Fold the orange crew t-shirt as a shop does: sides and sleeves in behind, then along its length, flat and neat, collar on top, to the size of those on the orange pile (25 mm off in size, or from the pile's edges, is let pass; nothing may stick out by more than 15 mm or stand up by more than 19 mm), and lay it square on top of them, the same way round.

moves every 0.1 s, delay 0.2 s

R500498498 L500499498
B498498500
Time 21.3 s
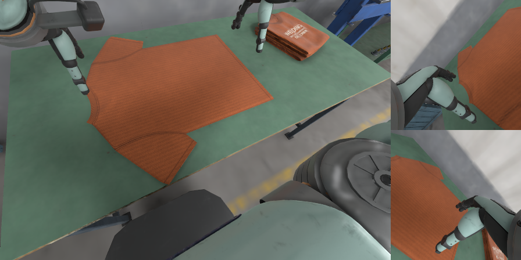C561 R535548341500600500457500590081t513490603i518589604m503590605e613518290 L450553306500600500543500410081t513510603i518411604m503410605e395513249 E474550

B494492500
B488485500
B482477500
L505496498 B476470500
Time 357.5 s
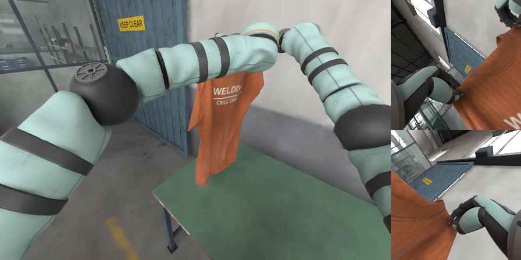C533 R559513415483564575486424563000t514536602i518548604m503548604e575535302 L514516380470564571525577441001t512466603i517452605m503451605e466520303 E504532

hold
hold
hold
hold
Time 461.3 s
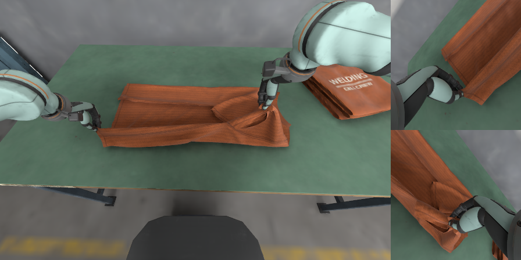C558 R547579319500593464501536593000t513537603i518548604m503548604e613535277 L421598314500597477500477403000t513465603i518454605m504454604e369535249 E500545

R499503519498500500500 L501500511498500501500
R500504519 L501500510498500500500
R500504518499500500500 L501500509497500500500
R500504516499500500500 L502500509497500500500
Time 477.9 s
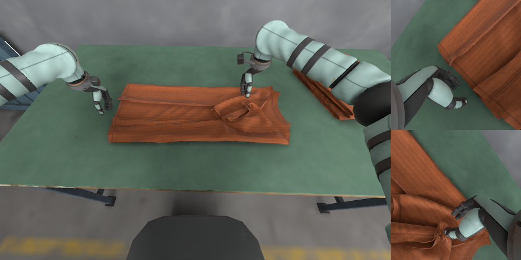C558 R548602355500587450500550587030t513518604i518560605m503561605e590552294 L416606338500589455499455411030t512482604i518439605m503440605e380548271 E500545

R501483493506500500500 L497477498504500500500
R500482492505501501500 L497477499504499500500
R500483492505501501500 L498480499503500500500
R501486493506500500500 L498484499503500500500
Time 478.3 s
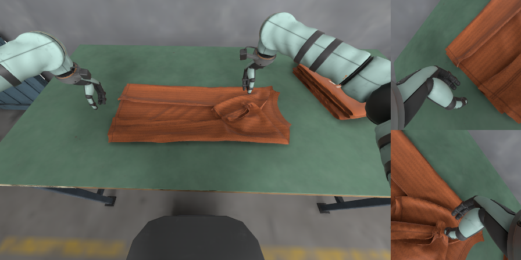C558 R548596354500590457500543590030t513518604i518560605m503561605e595549292 L414597338500592460500460408030t512482604i518439605m503440605e377544268 E500545

R501489495506500500500 L499488499504500500500
R500492496504500500500 L500492499503500500500
L500496499
hold
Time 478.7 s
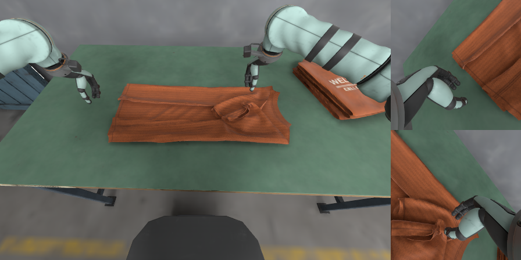C558 R548590352500594466500534594030t513518604i518560605m503561605e599547290 L413591339500594466500466406030t512482604i518439605m503440605e376542266 E500545

R501499499
hold
hold
R501499497502507499500t500498500i500502500m500502500
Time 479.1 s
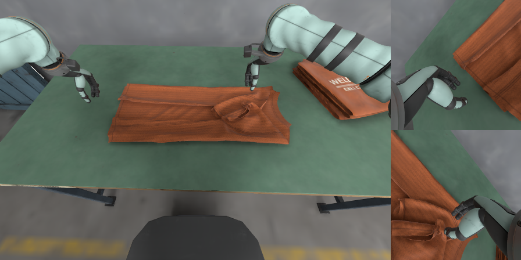C558 R548590351500594466500534594030t513518604i518560605m503561605e599547290 L413591339500594466500466406030t512482604i518439605m503440605e376542266 E500545

R502499495504513498500t500497500i500503500m500503500
R502500491505515498500t500496500i500505500m500504500
R502501488505516497500i500503500
R503502485505516497500t500495500i500504500m500504500
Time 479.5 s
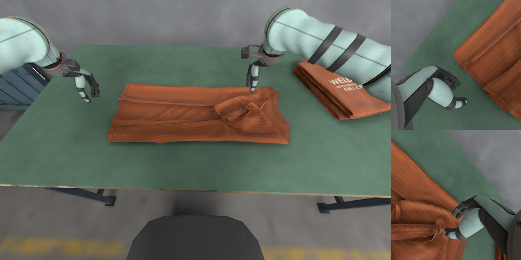C558 R548591350497596471516530594035t512516604i518563605m503563605e601545289 L413591339500594466500466406030t512482604i518439605m503440605e376542266 E500545

R502502483504515498500t500497500i500502500m500502500
R503503481504515497500t500495500i500505500m500505500
R504504479504516497500t500498500i500502500m500502500
R503505479504516497500t500495500i500505500m500505500
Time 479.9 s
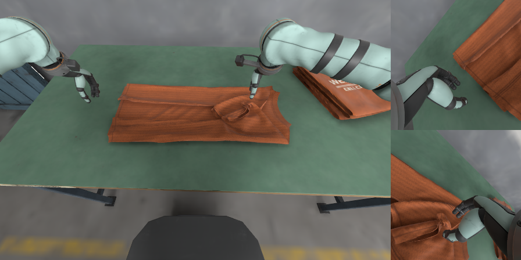C558 R549593343495598478539522589043t512512604i518567605m503567605e603542287 L413591339500594466500466406030t512482604i518439605m503440605e376542266 E500545

R503505479504515497500t500498500i500502500m500502500
R503505479504515498500t501494500i500506500m500506500
R503506479504516498500t501498500i500502500m500502500
R503507480504516497500t500494500i500506500m500506500
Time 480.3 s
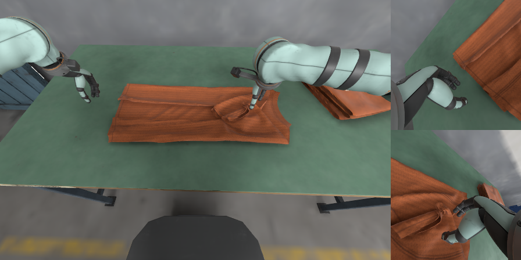C558 R551596333495599487562513577053t513507604i518572605m503572605e604539286 L413591339500594466500466406030t512482604i518439605m503440605e376542266 E500545

R503506483504515497500t500498500i500501500m500501500
R502505486504513498500t500494500i500506500m500506500
R497506488503511498500e483475508
R495508488501510498500t500497500i500503500m500503500e462438510
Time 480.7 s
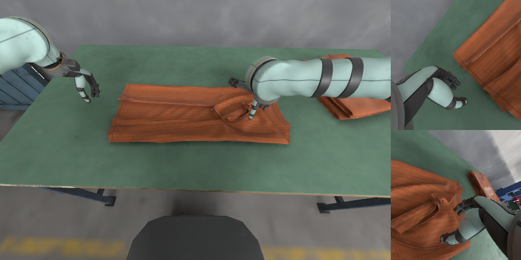C558 R552599327497600494576506564060t513503604i518576605m503576605e603536287 L413591339500594466500466406030t512482604i518439605m503440605e376542266 E500545

R498506491502511498500t500496500i500504500m500504500e435415506
R502503494503512498500i500503500e414418498
R507500499503510498500e424445493
R506502503502506498500e458479497
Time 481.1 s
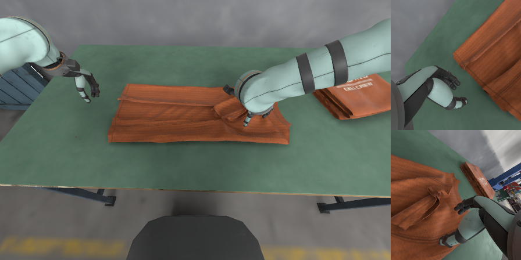C558 R550603324498600498586502551070t513498604i518581606m503581605e577505289 L413591339500594466500466406030t512482604i518439605m503440605e376542266 E500545

R503508503e481501504
R501512502e487508507
R499512503500499500500e487509507
R498510503e488508506
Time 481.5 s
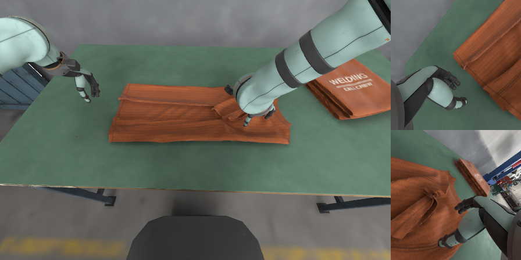C558 R551607325500600500589500546072t513497604i518582605m503582605e564500289 L413591339500594465500465406030t512482604i518439605m503440605e376542266 E500545

R497508503
R497506503
R498504505
R498502507e502509505
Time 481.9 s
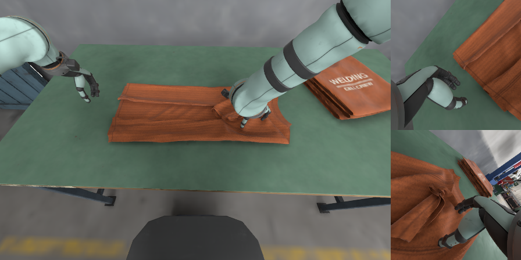C558 R550610327500600500588500547072t513497604i518582605m503582605e560503291 L413591339500594466500466406030t512482604i518439605m503440605e377541266 E500545

R496500508e507511506
R494499510e505512506
R494499512
R494500513
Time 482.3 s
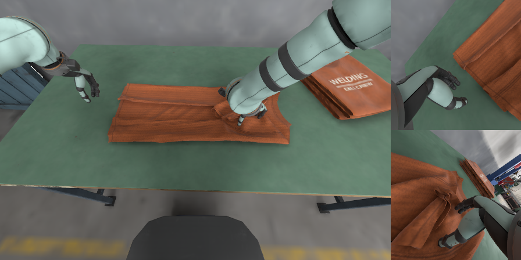C558 R548611331500600500588500547072t513497604i518582605m503582605e561507293 L413591339500594466500466406030t512482604i518439605m503440605e376542266 E500545

R493499513
R493499513
R494498512
R494498511
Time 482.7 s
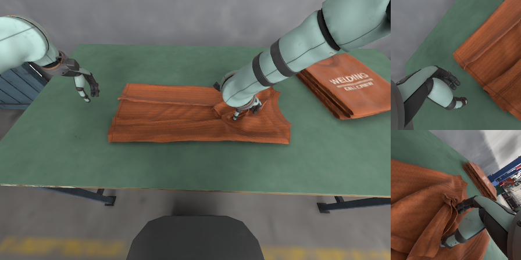C558 R545611338500600500588500547072t513497604i518582605m503582605e560510294 L413591339500594466500466406030t512482604i518439605m503440605e376541266 E500545

R494499511
R495499511
R495498511
R495498511
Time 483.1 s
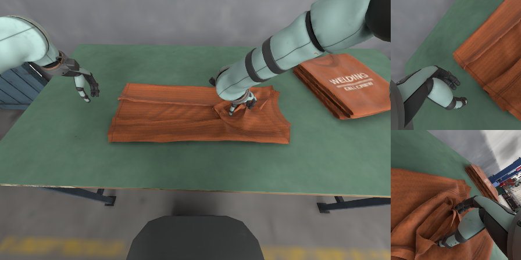C558 R542611343500600500588500547072t513497604i518582605m503582605e558513296 L413591339500594466500466406030t512482604i518439605m503440605e376541266 E500545

R494499511
R494499511
R495498510
R496499509
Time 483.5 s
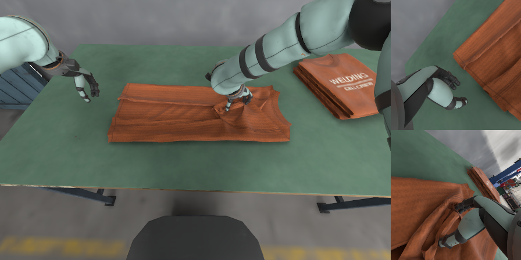C558 R539611348500600500588500547072t513497604i518582605m503582605e556516297 L413591339500594466500466406030t512482604i518439605m503440605e376541266 E500545

R496499509
R495498509
R495497509
R496496508
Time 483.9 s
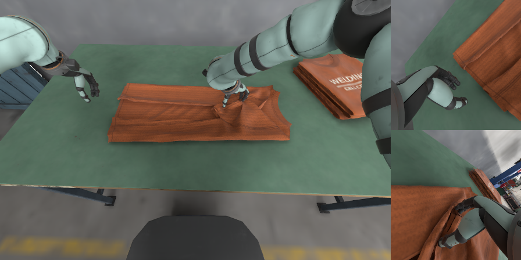C558 R537611353500600500588500547072t513497604i518582605m503582605e554519298 L413591339500594466500466406030t512482604i518439605m503440605e376541266 E500545

R497492508
R496488508
R497486506
R498485504
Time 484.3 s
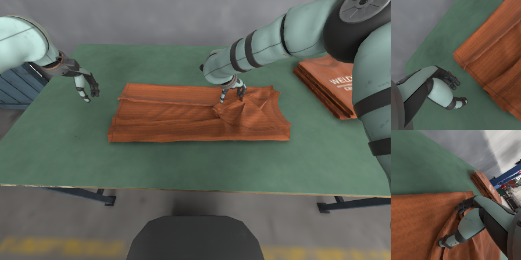C558 R535608357500600500588500547072t513497604i518582605m503582605e552520298 L413591338500594466500466406030t512482604i518439605m503440605e376541266 E500545

R499483502500498500500
R501481500500494500500
R501478499500491500500e515491497
R501474499500491500500e518491497
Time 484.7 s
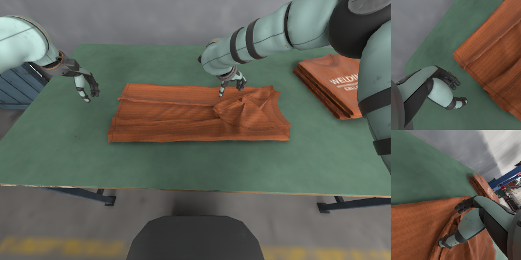C558 R534602358500600500586500551072t513497604i518582605m503582605e554516297 L413591338500594466500466406030t512482604i518439605m503440605e377541266 E500545

R501474499500491501500
R501475499500490501500
R501479498500490500500
R501484499500490500500
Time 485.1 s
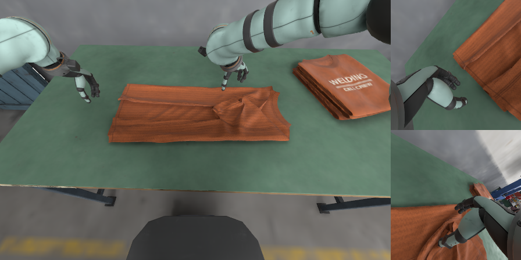C558 R534591359500600500578500563072t513497604i518582605m503582605e561511295 L413591339500594466500466406030t512482604i518439605m503440605e376542266 E500545

R501490499500493500500
R501495499
hold
hold
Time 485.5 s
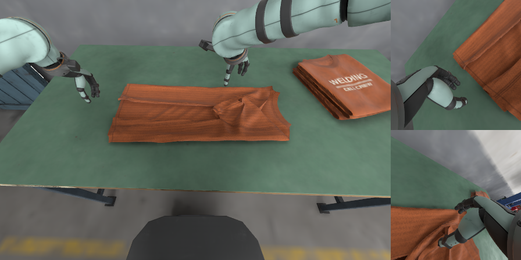C558 R534587359500600500571500570072t513497604i518582605m503582605e564508294 L413591339500594466500466406030t512482604i518439605m503440605e376542266 E500545

hold
hold
hold
R502499498
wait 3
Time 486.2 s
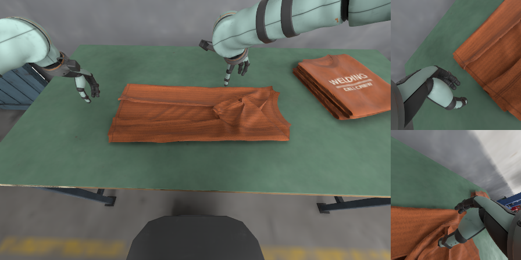C558 R534587359500600500571500570072t513497604i518582605m503582605e564508294 L413591339500594466500466406030t512482604i518439605m503440605e376542266 E500545

R500499497499502501500t500501500i500498500m501498500
R500501494498504503500t500503500m501497500
R499503491498505503500t500505501m500499500
R498505488498505503500t500510501i500496501m500497500
R497507485498505503500t500501500i500499500m500499500
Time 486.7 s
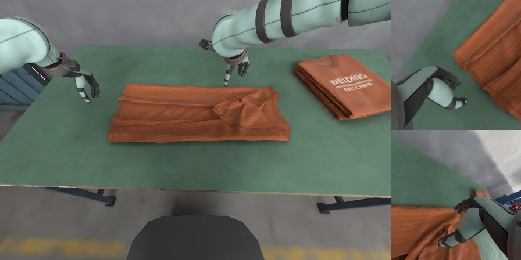C558 R533588357497600498575504566068t513500604i518580606m504580605e564508294 L413591339500594466500466406030t512482604i518439605m503440605e376542266 E500545

R497508483498506504500t500504500i500497500m500498500
R497509482498506504500t500499499i500501499m500498500
R497510481497505503500t500501500i500497500m500495500
R497511481497505503500i500500499m500499500
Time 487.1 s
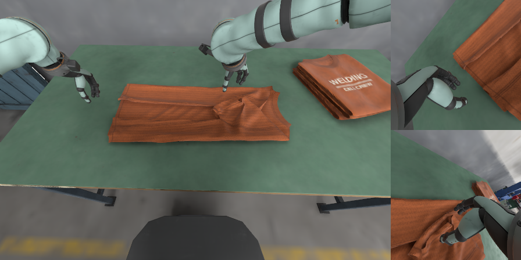C558 R532592351492600496579509561061t513504605i518577606m504578605e564508293 L413591339500594466500466406030t512482604i518439605m503440605e377542266 E500545

R497511482498505503500t500506500i500496500m500498500
R497511485498505503500t500502500i500499500m500498500
R498511487497506503500t500501500i500499500m500498500
R499511490497506503500t500503500i500495500m500497500
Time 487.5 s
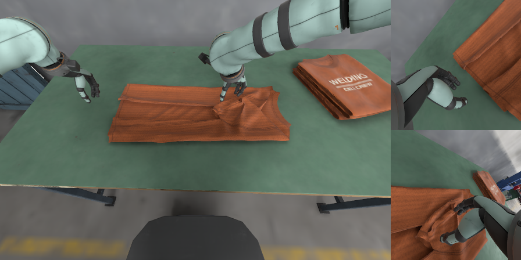C558 R529598343486599493583515553055t513507605i518575605m504575605e564508294 L413591339500594466500466406030t512482604i518439605m503440605e376542266 E500545

R500510493498505503500t500501500i500498500
R502509497t500502500i500498500m500499500
R505510500499501501500t500509499i500495500m500496500
R508510502t500502500i500498500m500499500
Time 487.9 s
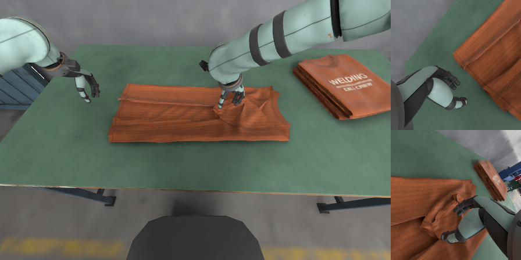C558 R529602340482598491586520546051t513508605i518572605m504573605e564511295 L413591339500594466500466406030t512482604i518439605m503440605e377542266 E500545

R511510503t500498500i500499500m500499500
R512508504
R513505504
R513502504
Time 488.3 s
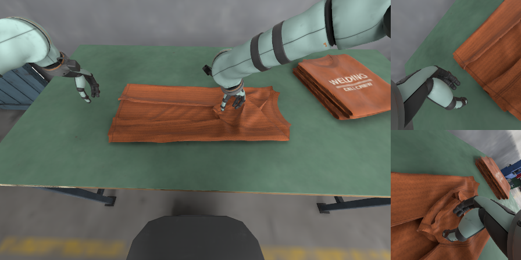C558 R532608341482598490586521546047t513510605i518570605m504571605e566514296 L413591339500594466500466406030t512482604i518439605m503440605e377542266 E500545

R513501504
R514500505
R515499506
R516499506
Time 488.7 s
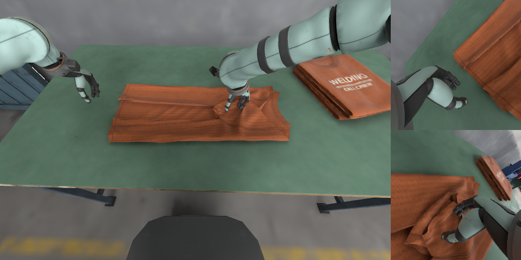C558 R538609343482598490586521546050t513508605i518570605m504571605e570516296 L413591339500594466500466406030t512482604i518439605m503440605e376542266 E500545

R516499506
R516499506
R516499506
R514499505
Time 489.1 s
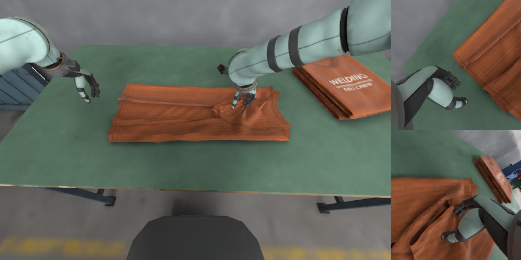C558 R544609347482598490586521546050t513508605i518570605m504571605e574517296 L413591339500594466500466406030t512482604i518439605m503440605e376542266 E500545

R513499505
R513499504
R511498503
R509496503
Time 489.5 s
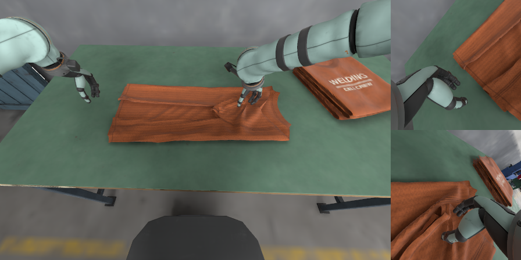C558 R551610350482598490586521546050t513508605i518570605m504571605e577518295 L413591339500594466500466406030t512482604i518439605m503440605e376542266 E500545

R509493503
R508488503
R507485502
R505485501
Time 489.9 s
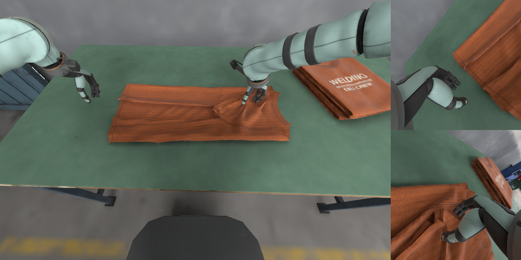C558 R554608351482598490586521546050t513508605i518570605m504571605e580517294 L413591339500594466500466406030t512482604i518439605m503440605e376542266 E500545

R503485500501499500500
R501485499502493499500
R498485498502488498500
R495485497502486498500
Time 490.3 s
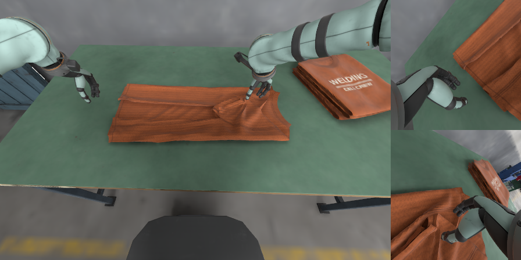C558 R556601352483598491584520550050t513508605i518570605m504571605e582514292 L413591339500594466500466406030t512482604i518439605m503440605e376542266 E500545

R492485497503485498500
R490484496503485498500e501491495
R488484495503486498500
R487484495503486498500
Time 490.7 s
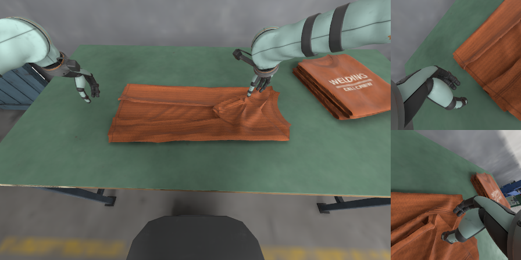C558 R553596351487599491573515566050t513508605i518570605m504571605e584510289 L413591339500594466500466406030t512482604i518439605m503440605e376542266 E500545

R486484495503485499500
R487485495503485499500
R487486495503485498500
R487487495503486498500
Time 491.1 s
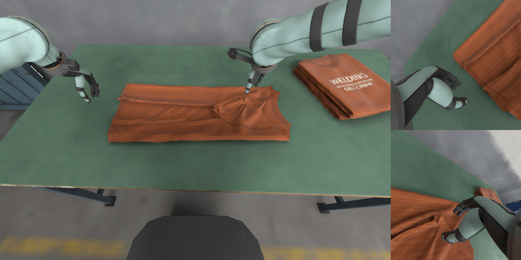C558 R547589350492599493557510582050t513508605i518570605m504571605e585506287 L413591339500594466500466406030t512482604i518439605m503440605e376542266 E500545

R488488496503486498500
R489489496502485498500
R491491496502485498500
R494494497503485498500
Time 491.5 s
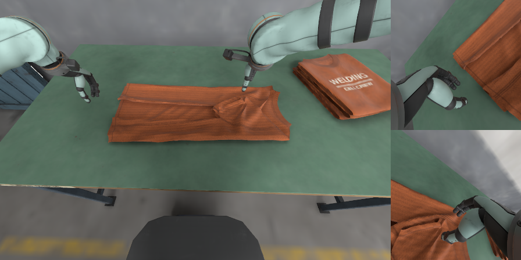C558 R541584348497600497538504593050t513508605i518570605m504571605e587505285 L413591339500594466500466406030t512482604i518439605m503440605e376542266 E500545

R497496497503487499500
R499497498502492500500
hold
hold
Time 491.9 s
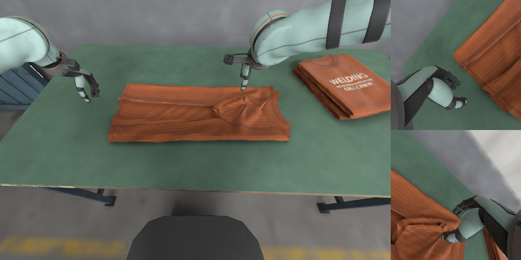C558 R539582347500600500518500598050t513508605i518570605m504571605e590505284 L413591339500594466500466406030t512482604i518439605m503440605e376542266 E500545

R501499499500500500500
B500498505
B500495514
B501491524
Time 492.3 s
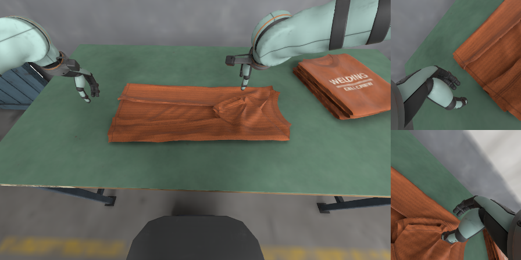C558 R539582348500600500517500599050t513508605i518570605m504571605e590505284 L413591339500594466500466406030t512482604i518439605m503440605e377542266 E500545

B501487534
B501483543
B502480551
B502478558
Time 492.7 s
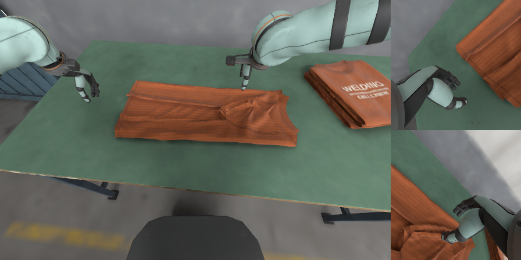C558 R539582348500600500517500599050t513508605i518570605m504571605e590505284 L413591339500594466500466406030t512482604i518439605m503440605e377542266 E500545

B502476564
B503473570
B504471574
B503471577
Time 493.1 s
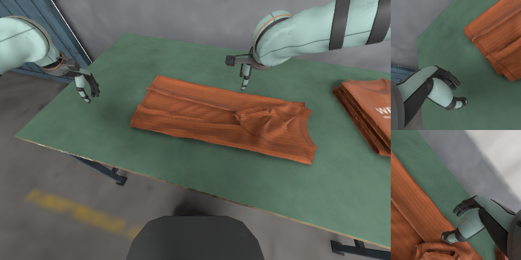C558 R539582348500600500517500599050t513508605i518570605m504571605e590506284 L413591339500594466500466406030t512482604i518439605m503440605e377542266 E500545

B503470579
B504470580
B504471578
B503471576
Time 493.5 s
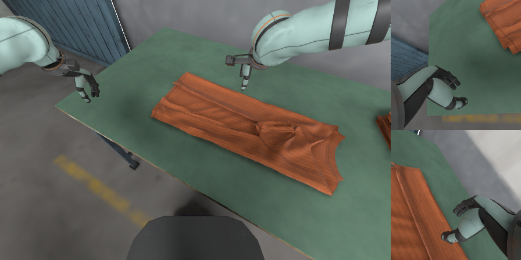C558 R539582348500600500517500599050t513508605i518570605m504571605e590506284 L413591339500594466500466406030t512482604i518439605m503440605e376542267 E500545

B503472573
R501498498 B503474568
B502476562
B501479555
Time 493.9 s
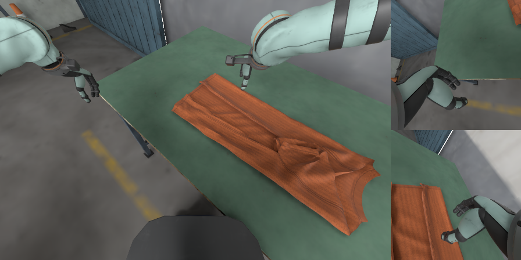C558 R539582348500600500517500599050t513508605i518570605m504571605e590505284 L413591339500594466500466406030t512482604i518439605m503440605e376542266 E500545

B501482547
B502485539
B501489530
B501493520
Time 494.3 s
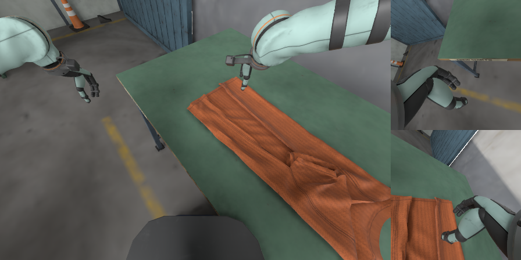C558 R539582348500600500517500599050t513508605i518570605m504571605e590505284 L413591339500594466500466406030t512482604i518439605m503440605e376542267 E500545

B500496510
hold
hold
hold
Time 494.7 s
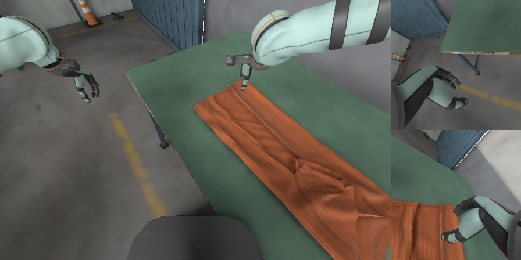C558 R539582347500600500517500599050t513508605i518570605m504571605e590505283 L413591339500594466500466406030t512482604i518439605m503440605e376542266 E500545

hold
Lm500499500
R501499500500497500500 L504498499501499500500t501502500i500499500
R502499502500494500500i500501500 L508498499503497500500t501503500i500498500m500498500
R503499504500493500500 L513498499504497501500
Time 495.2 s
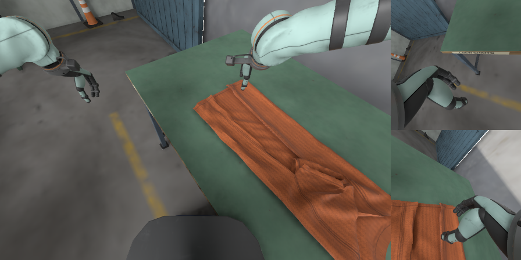C558 R539582348500600500515500599050t513508605i518570605m504571605e590506284 L413591339500594466500466406030t512482604i518439605m503439605e376542266 E500545

R504500506499493500500t500499500 L519498500503497501500t500503500i500498500m500497500
R505501509499493500500 L525498501503497500500
R506502511500493500500i500501500m500501500 L529499502503497500500t500502500i500498500m500497500
R506502513500493500500 L533500502503497500500i500498500
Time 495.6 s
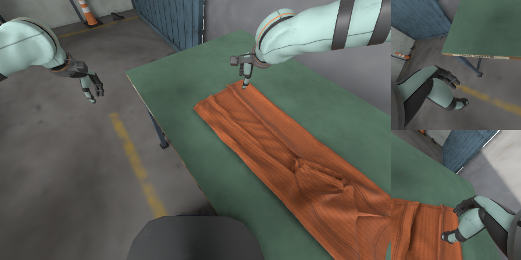C558 R540582351500600499504501600051t513508605i518571605m504571605e593508284 L421591339501596471505471404036t513485604i518437605m503436605e378542269 E500545

R506503514499493500500t500499500 L536499503503497501500t500502500i500497500m500498500
R506503515500493500500 L540499503503497501500t500502500
R507503517500493500500 L543499503504497500500t500503500i500498500m501498500
R508504517500493500500 L544499503504497500500i500498500
